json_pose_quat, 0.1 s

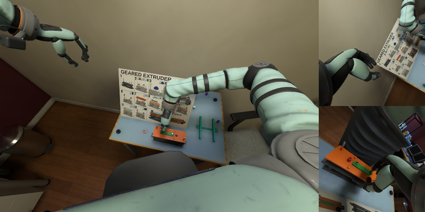R 310 -105 122, 0 0 -100, -81 58 0, 14, tips 14 21 90, 14 57 91, 5 38 58. L 465 160 437, 1 0 -100, -66 75 -1, 20, tips 13 -23 105, 20 -56 105, 5 -56 105. Base. Head -13 54. Camera 97 -16 680, 51 -13 -85, -22 -98 2
{"right": {"position": [0.310, -0.105, 0.122], "rotation": [0.000, 0.456, -0.890, 0.000], "gripper": 0.014, "thumb": [0.014, 0.021, 0.090], "index": [0.014, 0.057, 0.091], "middle": [0.005, 0.038, 0.058]}, "left": {"position": [0.465, 0.160, 0.437], "rotation": [0.003, -0.353, 0.936, -0.003], "gripper": 0.020, "thumb": [0.013, -0.023, 0.105], "index": [0.020, -0.056, 0.105], "middle": [0.005, -0.056, 0.105]}, "base": [0.000, 0.000, 0.000], "head": [-0.221, 0.950]}

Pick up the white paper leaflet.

{"right": {"position": [0.319, -0.105, 0.131], "rotation": [0.001, 0.428, -0.904, -0.001], "gripper": 0.013, "index": [0.014, 0.058, 0.091], "middle": [0.005, 0.036, 0.062]}, "left": {"position": [0.464, 0.160, 0.437], "gripper": 0.021, "middle": [0.005, -0.055, 0.105]}, "head": [-0.222, 0.948]}
